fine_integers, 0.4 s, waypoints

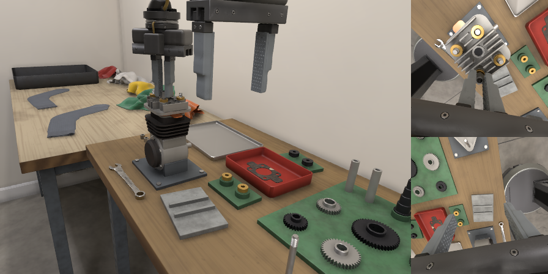R 444 -297 267, 0 0 -100, -100 -6 0, 76. L 457 -33 203, 0 0 -100, 65 -76 0, 12. Base. Camera 235 -590 339, 47 80 -37, 87 -49 3
44403,-29743,26674,-22859,21548,-1,7565,45702,-3254,20295,29398,10960,17,1205,0,0,0

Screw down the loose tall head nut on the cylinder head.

44353,-29797,26644,-22845,21556,-8,7565,45583,-3253,20283,31146,-3833,-7,0,-11,-1,1
